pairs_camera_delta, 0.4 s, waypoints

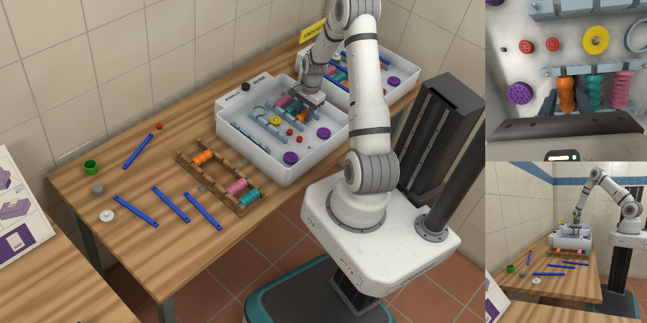R 218 -166 1761, -7 66 75, -70 -56 44, 37. Base. Camera 1255, 7 -66 -75

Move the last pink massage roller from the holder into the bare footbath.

position x=-11 y=-22 z=-56 rotation rx=+0.2 ry=-0.3 rz=-0.7 grip=+8 | base forward=+0 left=+0 turn_left=+0.0
